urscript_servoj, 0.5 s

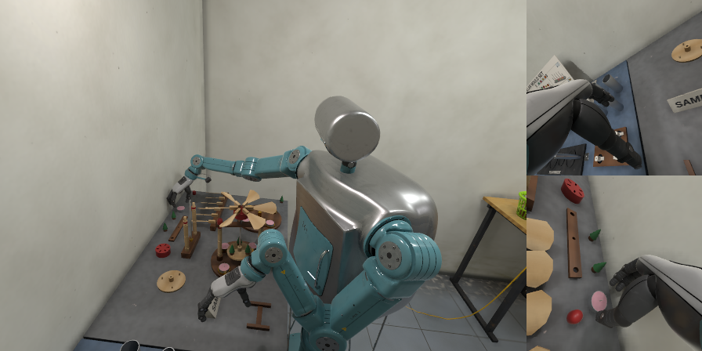R joints 36 55 -2 44 77 -64 -68, 486 -640 50, 5 -13 -99, 93 38 0, 51, tips 15 14 125, 21 80 125, 4 80 126. L joints 20 -9 -32 133 -21 -115 18, 403 73 156, 0 0 -100, -100 0 0, 96, tips 15 12 123, 21 -106 124, 4 -106 125. Torso joints 312. Base. Camera 504 548 784, -31 -84 -44, -95 31 7
servoj([0.6336, 0.9674, -0.0288, 0.7615, 1.3434, -1.1156, -1.1930]) # right
rq_move(119) # right
set_thumb([0.015, 0.014, 0.125]) # right
set_index([0.021, 0.080, 0.125]) # right
set_middle([0.004, 0.080, 0.126]) # right
servoj([0.3556, -0.1494, -0.5569, 2.3148, -0.3691, -2.0003, 0.3172]) # left
rq_move(0) # left
set_thumb([0.015, 0.012, 0.123]) # left
set_index([0.021, -0.106, 0.124]) # left
set_middle([0.004, -0.106, 0.125]) # left
set_torso([0.312])
set_base([0.000, 0.000, 0.0000])

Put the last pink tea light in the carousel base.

servoj([0.6405, 0.9459, -0.0256, 0.7221, 1.3468, -1.0935, -1.2325]) # right
set_thumb([0.015, 0.013, 0.125]) # right
set_base([0.000, 0.000, -0.0001])
